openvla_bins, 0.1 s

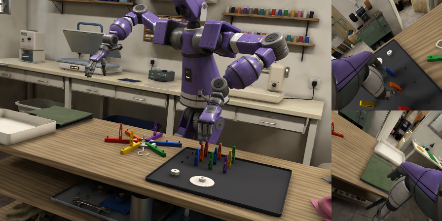R -383 -201 1968, -9 97 22, -56 13 -82, 96, tips 15 -12 123, 21 106 124, 4 106 125, -13 107 122. L 146 113 1370, -9 97 22, 40 -16 90, 21, tips 15 -22 124, 15 -72 125, 7 -43 74, -10 -40 66. Base. Camera 489, 9 -97 -22

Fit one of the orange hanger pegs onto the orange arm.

128 128 128 128 128 128 255 128 128 128 128 128 128 128 128 128 128 128 128 128 134 129 128 128 128 48 128 126 128 128 130 128 128 128 128 128 128 128 128 128 128
